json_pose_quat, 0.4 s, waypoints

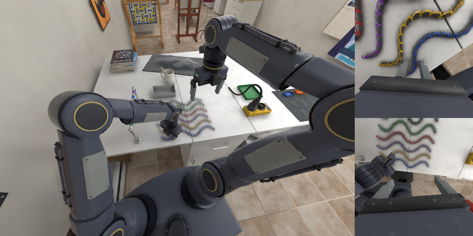R 349 -278 291, 0 0 -100, 0 -100 0, 110. L 357 -119 12, 0 0 -100, -86 -52 0, 30. Camera 40 -29 637, 55 -22 -81, -37 -93 0
{"right": {"position": [0.349, -0.278, 0.291], "rotation": [0.001, -1.000, 0.000, 0.001], "gripper": 0.110}, "left": {"position": [0.357, -0.119, 0.012], "rotation": [0.001, 0.871, -0.492, 0.001], "gripper": 0.030}}

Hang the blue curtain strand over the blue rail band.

{"right": {"rotation": [0.000, -1.000, 0.000, 0.001]}, "left": {"gripper": 0.000}}
